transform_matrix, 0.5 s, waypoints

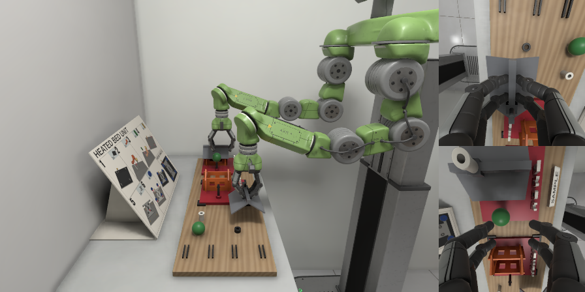R 557 -233 156, 0 0 -100, -100 3 0, 59, tips 18 -38 147, 18 37 147, -18 38 147, -18 -38 147. L 485 150 124, 0 0 -100, 100 1 0, 6, tips 18 11 146, 18 -11 146, -18 -11 147, -18 12 146. Base. Camera 596 977 582, -2 -94 -33, -100 2 -1
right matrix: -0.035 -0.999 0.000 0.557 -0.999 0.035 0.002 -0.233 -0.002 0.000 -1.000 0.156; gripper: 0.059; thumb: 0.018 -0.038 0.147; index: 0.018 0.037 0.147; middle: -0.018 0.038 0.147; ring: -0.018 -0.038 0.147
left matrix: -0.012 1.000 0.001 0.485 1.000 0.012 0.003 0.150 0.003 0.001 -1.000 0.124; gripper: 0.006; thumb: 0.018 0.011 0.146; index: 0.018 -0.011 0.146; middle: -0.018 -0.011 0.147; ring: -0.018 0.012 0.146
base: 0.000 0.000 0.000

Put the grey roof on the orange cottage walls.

right matrix: -0.035 -0.999 0.000 0.558 -0.999 0.035 0.001 -0.233 -0.001 0.000 -1.000 0.156; gripper: 0.060; index: 0.018 0.038 0.147
left matrix: -0.609 0.793 0.000 0.521 0.793 0.609 -0.003 0.055 -0.003 -0.002 -1.000 0.169; gripper: 0.000; thumb: 0.018 -0.002 0.140; index: 0.018 0.010 0.137; middle: -0.018 0.010 0.136; ring: -0.018 -0.009 0.137
